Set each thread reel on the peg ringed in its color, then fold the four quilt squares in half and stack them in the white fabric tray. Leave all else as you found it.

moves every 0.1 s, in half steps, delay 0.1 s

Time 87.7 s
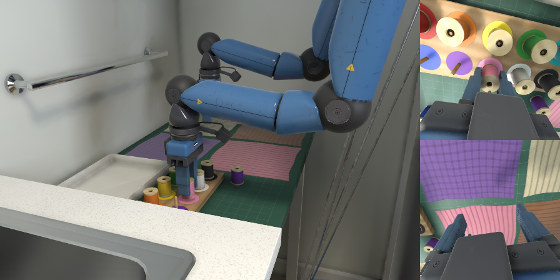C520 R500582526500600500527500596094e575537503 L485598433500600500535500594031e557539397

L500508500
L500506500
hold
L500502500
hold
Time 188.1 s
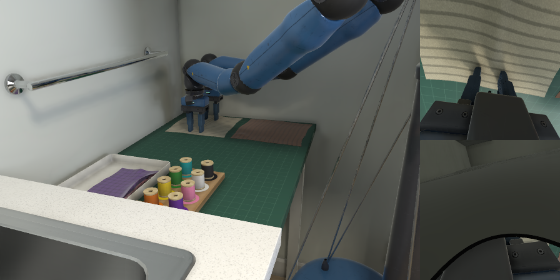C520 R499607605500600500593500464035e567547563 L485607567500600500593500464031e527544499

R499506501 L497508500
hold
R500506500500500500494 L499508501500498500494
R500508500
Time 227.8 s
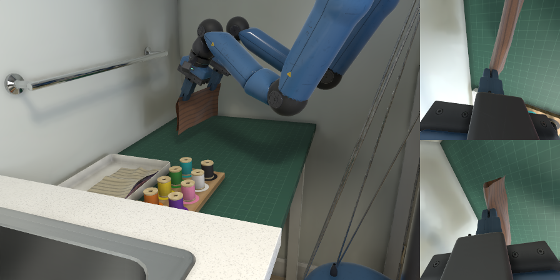C520 R499565563461589525575546452002e592548529 L477566528461589525575546452002e547549459

hold
R500500500 L500500497
hold
hold
hold
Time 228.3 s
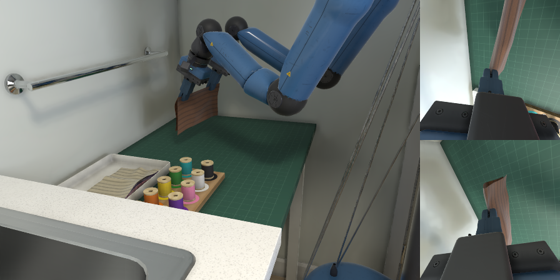C520 R499565563461589525575546452002e591548529 L477566528461589525575546452002e547549459

hold
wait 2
B500502502
B502508511
B505518527
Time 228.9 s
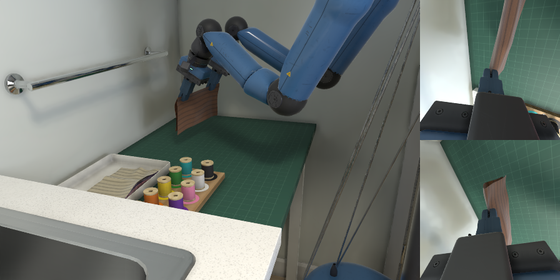C520 R498565562461589524575546453002e589548527 L477565527461589524575546453002e546549457

B508528544
B509536555
L492502491 B510539560
B509537558
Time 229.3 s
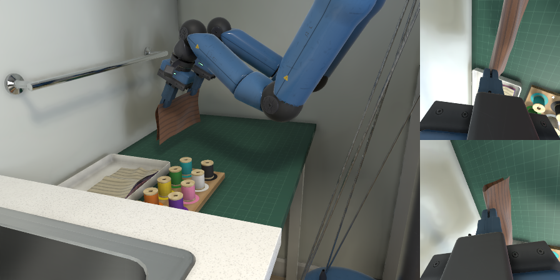C520 R475565534458589518581546464002e568548511 L459566496458589518581546464002e537549435

B508531550
B505522536
B503511518
L504498507499500501500
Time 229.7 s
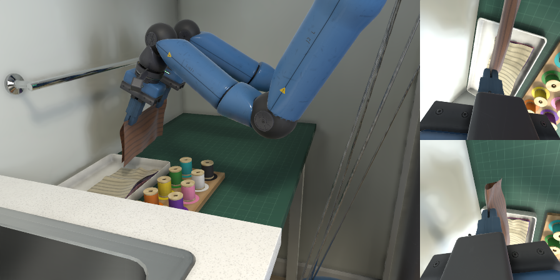C520 R457565504456589514585546475002e555548498 L446566464456589514585546475002e532549418

L504498507
hold
hold
hold
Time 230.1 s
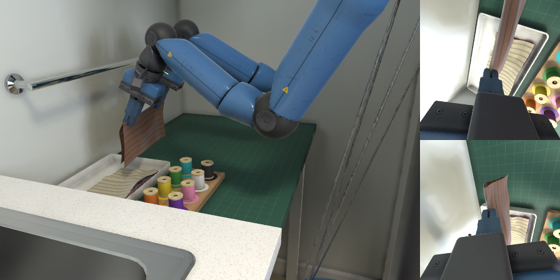C520 R458565505455589513585546475002e556548498 L447565466455589513585546475002e533549418

hold
hold
hold
hold
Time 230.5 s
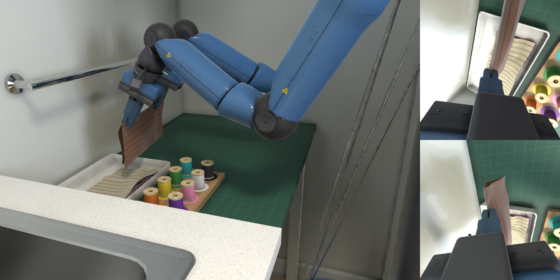C520 R458565504456589513585546475002e555548498 L446565465456589513585546475002e533549418

hold
hold
hold
hold
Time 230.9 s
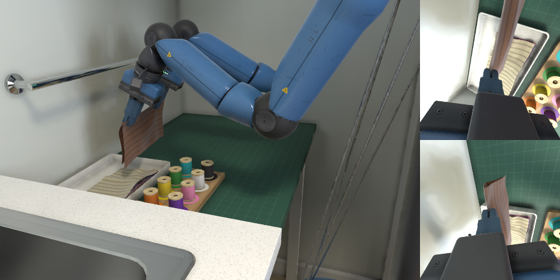C520 R458565505455589513585546475002e555548498 L446565465456589513585546475002e533549418

hold
R497500494 L496500496
R492500488 L491498490
R487498482500502500500 L485498481500502500500
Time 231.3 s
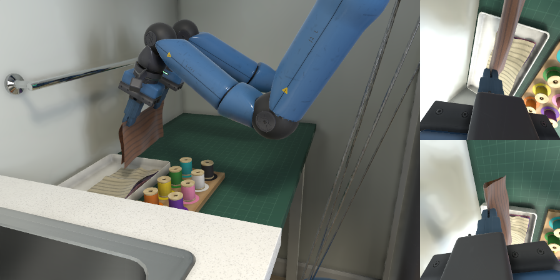C520 R457565504456589513585546475002e555548497 L446566464456589513585546475002e532549418

R483498475 L480500475
R479498468500502500500 L475500469500502500500
R476498465501502501500 L472498466
R475500463501502501500 L471496465501502501500
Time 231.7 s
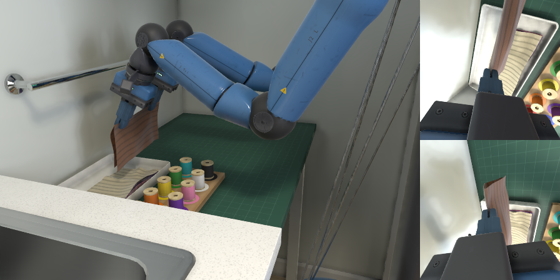C520 R453565498456589514585546473002e551546495 L441565458456589514585546474002e529548416

R475498463500502500500 L471496465501504501500
R475498463500502500500 L469498463
R475498463500504500500 L469500463500502500500
R475498463 L472500463499502501500
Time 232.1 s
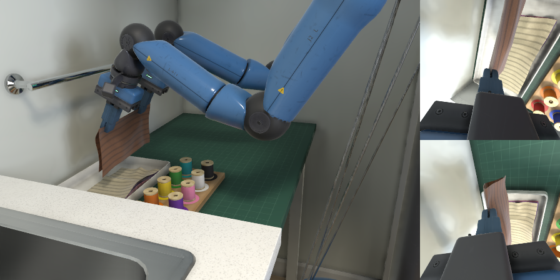C520 R447565490456589515584546472002e546542491 L434565450456589515584547472002e526547413

R475498463501502501500 L471498465499502501500
R475500463500502503500 L471498465500502500500
R473500465499502501500 L469498463500502500500
R472502466500504500500 L468502467501504501500
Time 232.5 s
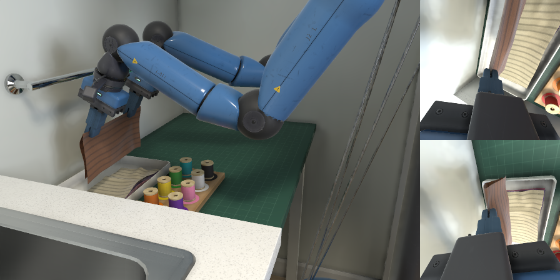C520 R441565481456588516583547470002e541538487 L428565442456589516583546470002e522545410

R470506470 L465506470
R466512474 L463512474
R464514478 L464514478499500501500
R468514486 L467514484
